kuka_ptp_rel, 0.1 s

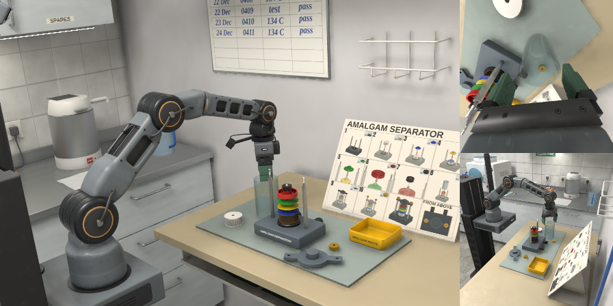R joints 5 41 66 0 72 38, 623 -52 156, 0 0 -100, 68 73 0, 85. Torso joints 536. Base. Camera -457 -1121 690, 63 72 -29, 73 -68 -9

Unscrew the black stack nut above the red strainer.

PTP_REL {A1 1.10, A2 -2.35, A3 2.15, A4 -0.02, A5 0.20, A6 10.00}
GRIP(44.9)
